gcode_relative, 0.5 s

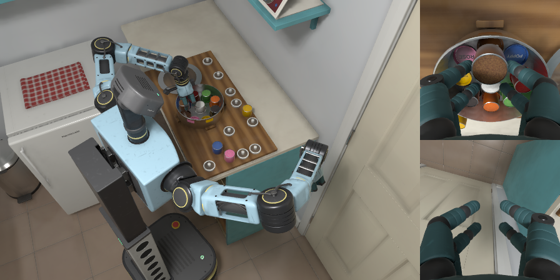R 482 -378 150, 10 0 -99, 0 100 0, 26, tips 19 -21 131, 19 21 131, -19 21 131, -19 -21 131. L 409 256 108, 8 -2 -100, 29 96 0, 42, tips 19 28 131, 19 -29 131, -19 -23 131, -19 23 130. Base. Camera -180 -681 1337, 35 47 -81, 77 -64 -4

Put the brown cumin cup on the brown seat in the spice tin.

T1 G91 G1 X0.0 Y0.0 Z0.0 A0.0 B0.0 C0.0 S26.2
T2 G91 G1 X0.3 Y-0.1 Z-13.0 A0.0 B-0.1 C0.2 S26.7
